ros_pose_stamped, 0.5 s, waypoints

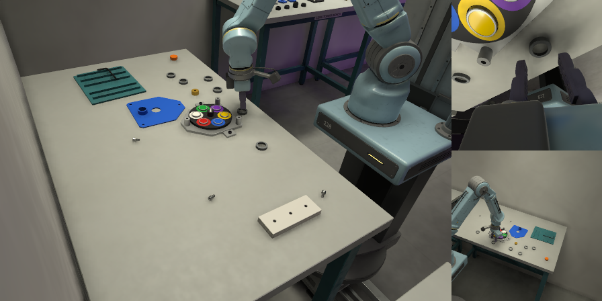R 414 -180 42, -12 7 -99, -50 -87 0, 38. Base. Camera 924 502 543, -44 -65 -62, -85 52 6
pose: {position: {x: 0.4142, y: -0.1795, z: 0.0419}, orientation: {x: -0.964, y: 0.259, z: 0.065, w: 0.019}}
gripper: {position: 0.0382}
base: {forward: 0.0000, left: 0.0000, turn_left: 0.000}

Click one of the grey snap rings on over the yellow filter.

pose: {position: {x: 0.4074, y: -0.1802, z: 0.0344}, orientation: {x: -0.964, y: 0.258, z: 0.066, w: 0.018}}
base: {forward: -0.0001, left: 0.0001, turn_left: 0.000}
